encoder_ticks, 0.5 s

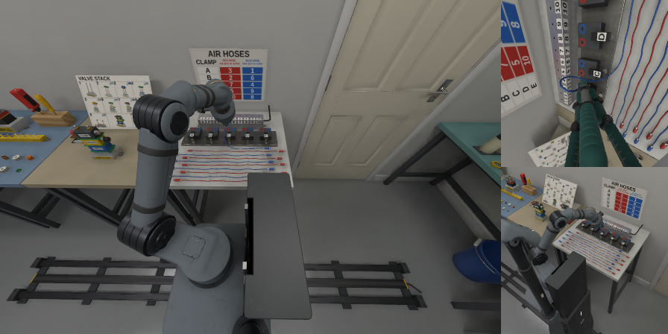R joints 17 95 33 79 15 43 -6, 67 -605 1019, 5 -59 -81, -70 56 -45, 15. Torso joints 716. Base. Head -89 52. Camera -60 94 1543, 1 -62 -79, -100 -1 0
2242,3131,2427,2951,2219,2541,1985,15,716,0,0,2048,1031,2640

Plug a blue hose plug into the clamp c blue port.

2148,3212,2645,2789,2457,2370,1696,0,716,0,0,2048,1032,2640
